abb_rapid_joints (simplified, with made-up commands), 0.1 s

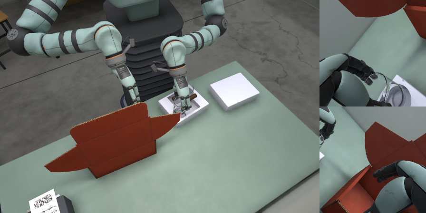R joints 39 58 -44 129 66 -97 89, 427 -187 194, 0 0 -100, 99 14 0, 81, tips 13 -10 103, 18 89 104, 3 90 105. L joints 42 9 -49 93 39 -111 100, 468 -18 107, 0 0 -100, -100 -7 0, 43, tips 13 -10 104, 18 -66 106, 3 -66 105. Torso joints 329. Base. Camera 917 -259 800, -54 19 -82, 36 93 -2
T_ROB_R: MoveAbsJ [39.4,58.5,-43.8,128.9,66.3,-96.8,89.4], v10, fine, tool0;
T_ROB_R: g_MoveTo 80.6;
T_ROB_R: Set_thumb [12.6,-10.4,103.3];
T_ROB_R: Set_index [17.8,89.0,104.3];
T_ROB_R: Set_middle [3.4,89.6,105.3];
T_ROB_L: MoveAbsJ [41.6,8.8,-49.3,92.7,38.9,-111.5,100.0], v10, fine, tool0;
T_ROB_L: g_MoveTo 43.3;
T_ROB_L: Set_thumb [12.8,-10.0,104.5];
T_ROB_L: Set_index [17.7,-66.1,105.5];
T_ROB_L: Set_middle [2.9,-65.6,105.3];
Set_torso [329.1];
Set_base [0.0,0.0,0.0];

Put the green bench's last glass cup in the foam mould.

T_ROB_R: Set_thumb [12.6,-10.3,103.3];
T_ROB_L: MoveAbsJ [41.7,8.7,-49.7,91.7,38.4,-110.8,99.8], v40, fine, tool0;
T_ROB_L: g_MoveTo 28.3;
T_ROB_L: Set_thumb [14.1,-31.1,100.6];
T_ROB_L: Set_index [17.1,-51.8,103.2];
T_ROB_L: Set_middle [3.3,-57.3,103.3];
Set_base [-0.1,-0.1,0.0];
